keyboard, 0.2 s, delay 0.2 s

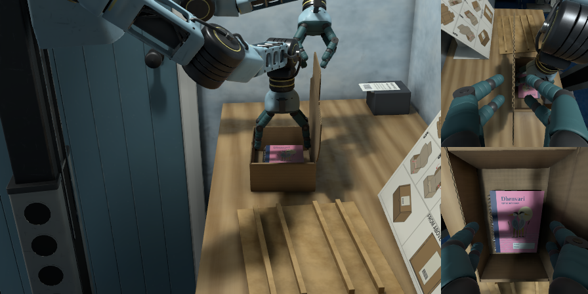R 126 527 1215, 0 100 0, 100 0 -10, 106, tips 18 -61 131, 19 61 131, -19 60 131, -19 -61 132. L 212 345 1283, -9 74 -66, -99 -4 9, 32, tips 19 24 131, 19 -24 131, -19 -24 131, -19 24 131. Base. Camera 610, -2 40 91, 100 5 0

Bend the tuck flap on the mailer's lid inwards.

R> a12 r11 s28 index 0 1 0 ring 0 -1 0 L> s1
